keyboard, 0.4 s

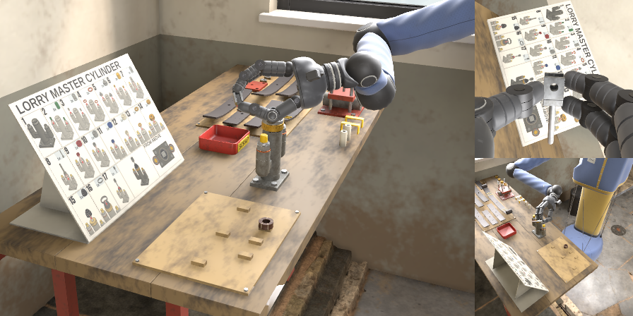R 23 403 1206, -97 22 -12, -25 -83 50, 17, tips 0 -21 176, 15 19 178, -15 19 178. Base. Camera 629, 1 41 91, 100 -2 0

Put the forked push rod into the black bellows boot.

> d12 r8 w5 k8 e5 j2 x15
